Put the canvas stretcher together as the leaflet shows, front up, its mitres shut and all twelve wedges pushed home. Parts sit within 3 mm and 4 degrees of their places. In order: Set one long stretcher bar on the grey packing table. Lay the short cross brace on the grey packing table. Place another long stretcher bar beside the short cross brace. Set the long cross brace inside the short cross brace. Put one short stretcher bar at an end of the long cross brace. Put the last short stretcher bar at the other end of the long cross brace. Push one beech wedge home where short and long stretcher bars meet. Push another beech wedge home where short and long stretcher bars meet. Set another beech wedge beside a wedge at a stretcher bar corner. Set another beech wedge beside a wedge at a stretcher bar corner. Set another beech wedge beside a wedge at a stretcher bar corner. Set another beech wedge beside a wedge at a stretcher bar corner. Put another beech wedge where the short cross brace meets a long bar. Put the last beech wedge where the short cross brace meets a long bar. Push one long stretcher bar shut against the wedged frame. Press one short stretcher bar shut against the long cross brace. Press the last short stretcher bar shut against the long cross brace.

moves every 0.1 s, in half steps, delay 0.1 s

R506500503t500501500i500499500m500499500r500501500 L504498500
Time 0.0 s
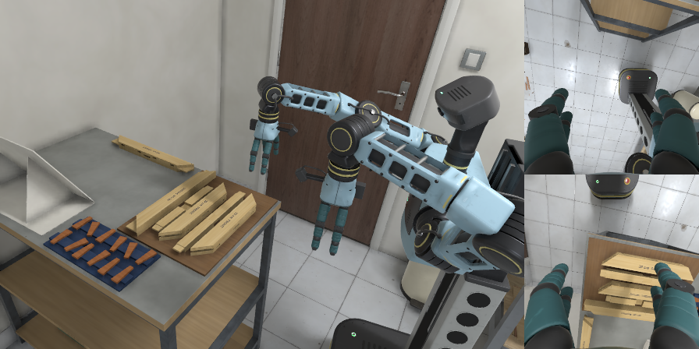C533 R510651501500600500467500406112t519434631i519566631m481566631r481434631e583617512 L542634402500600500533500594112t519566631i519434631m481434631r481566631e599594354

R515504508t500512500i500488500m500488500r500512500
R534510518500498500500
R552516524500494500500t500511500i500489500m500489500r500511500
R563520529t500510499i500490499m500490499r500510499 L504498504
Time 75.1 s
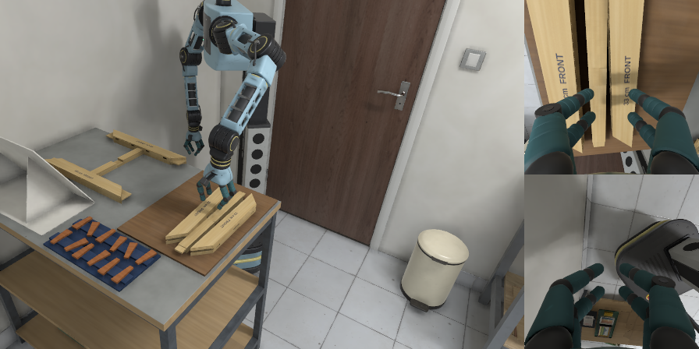C533 R424771719500600500594500466020t519482631i519518631m481518631r481482631e419642738 L471683488486599508413484546045t519530631i519469631m481469631r481531631e507581538

L467516490506496517500t500489497i500517496m500517496r500483497
L488522497t500496499i500506499m500506499r500495499
L500522500t500501501i500498501m500498501r500501501
L502522502t500505502i500493502m500493502
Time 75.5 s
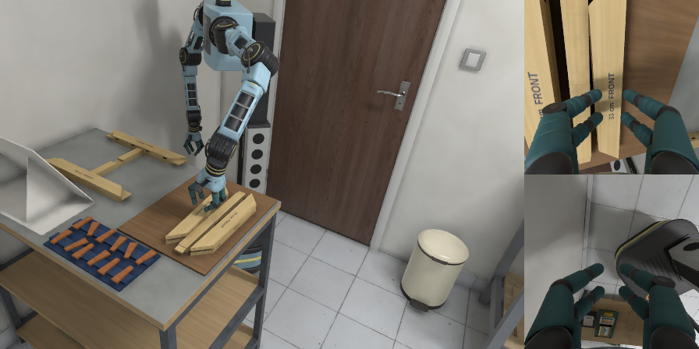C533 R424771719500600500594500466020t519482631i519518631m481518631r481482631e419642738 L465686486476596512414473543029t519524630i519478630m481479630r481522630e501586536

L502520502m500494501
L502514502
L500506502
L495502506r500501500
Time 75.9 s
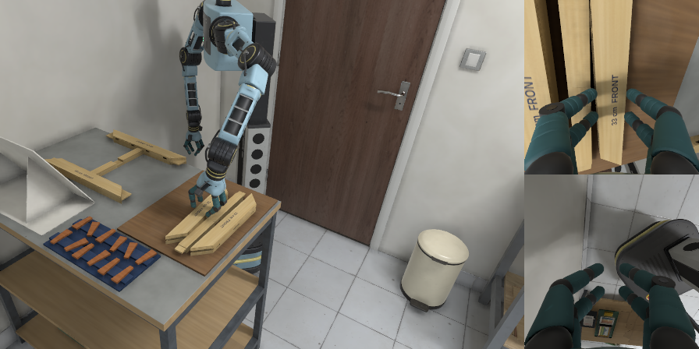C533 R424771719500600500594500466020t519482631i519518631m481518631r481482631e419642738 L465689486476596511414473543038t519527631i519473631m481473631r481527631e500587535

L489498509
L485498510
L483498512
L483498510
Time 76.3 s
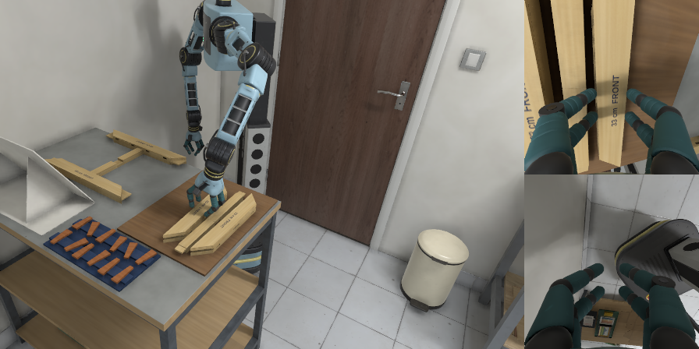C533 R424771719500600500594500466020t519482631i519518631m481518631r481482631e419642738 L463689487476596511414473543039t519527631i519472631m481472631r481527631e500587535

L481498512
L483498512
L483498510
L487498509
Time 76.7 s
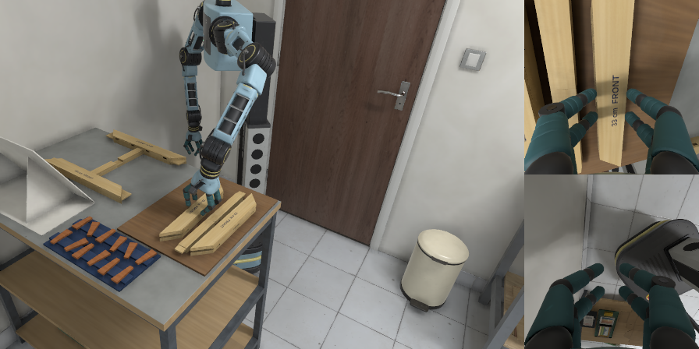C533 R424771719500600500594500466020t519482631i519518631m481518631r481482631e419642738 L460689488476596511414473543039t519527631i519472631m481472631r481527631e499586535

L493496505
L500482504
L508470503500500498500
L528466505495502491500
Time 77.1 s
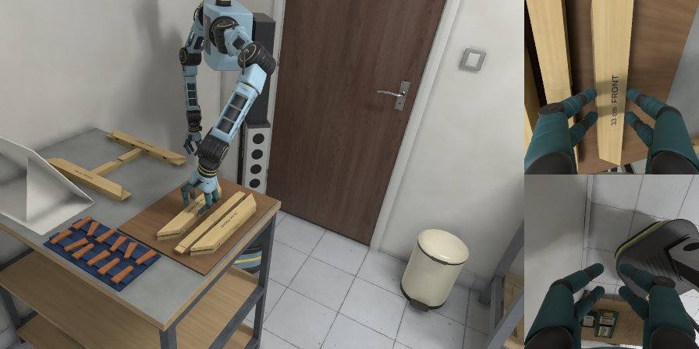C533 R423771719500600500594500466020t519482631i519518631m481518631r481482631e419642738 L459687488476596511414473543039t519527631i519472631m481472631r481527631e501586535

L548474507492504483500
L566484507486506476500
L576492508485506474500
L580496509485508472500
